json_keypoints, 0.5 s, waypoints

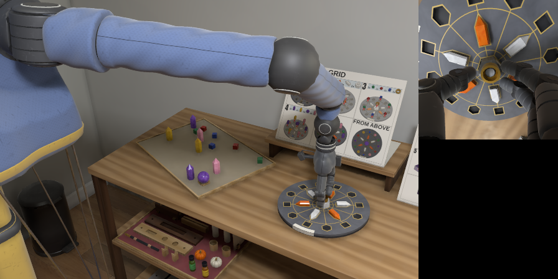R 709 -624 59, 0 -1 -100, 93 36 0, 38, tips 0 -31 177, 15 29 178, -15 30 178. Base. Camera -411 -1238 981, 62 62 -48, 68 -73 -7
{"arm": {"points": [709.6, -623.3, 179.0, 682.3, -634.5, 59.1, 736.3, -613.5, 58.8], "thumb": [0.0, -30.9, 176.9], "index": [15.2, 29.1, 177.6], "middle": [-15.2, 29.9, 177.8]}, "base": [0.0, 0.0, 0.000]}

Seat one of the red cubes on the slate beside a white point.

{"arm": {"points": [716.7, -589.5, 233.9, 691.4, -600.2, 114.1, 739.6, -579.4, 113.6], "thumb": [0.0, -26.2, 175.4], "index": [15.2, 27.6, 177.6], "middle": [-15.2, 27.8, 177.8]}}
